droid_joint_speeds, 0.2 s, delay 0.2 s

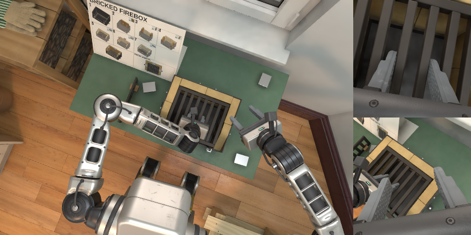R joints 106 60 -86 114 -80 58 6, 479 -140 392, 45 54 -72, 76 -64 0, 60. L joints 86 13 -105 107 -131 81 102, 449 -11 155, 54 0 -84, 0 -100 0, 43. Torso joints 394. Base. Camera 326 20 1184, 9 4 -100, 36 -93 -1

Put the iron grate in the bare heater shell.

[0.00, 0.00, 0.00, 0.00, 0.00, 0.00, 0.00, 0.46, -0.16, -0.04, -0.11, -0.14, -0.18, -0.11, 0.03, 0.70, 0.000, 0.000, 0.000, 0.00]
